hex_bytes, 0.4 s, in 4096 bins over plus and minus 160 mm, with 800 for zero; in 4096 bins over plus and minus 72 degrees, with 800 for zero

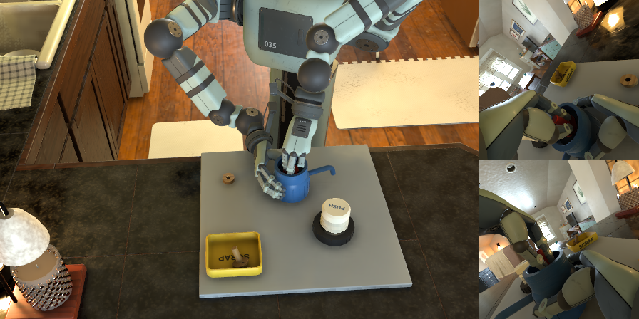R 89 832 801, 81 16 -57, -57 -3 -82, 73, tips 13 -4 105, 17 83 105, 3 81 107, -12 81 104. L 85 793 799, -6 100 1, 29 1 96, 5, tips 13 -27 105, 20 -42 106, 6 -46 105, -8 -36 48. Base. Camera 1799, -2 69 72, 100 3 0

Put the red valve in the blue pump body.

8008008008008008004798008008008008008008008008008088127F77FF8017CA800800800E3D7FF8348007FD7D98047FF7DC801800800800800800800
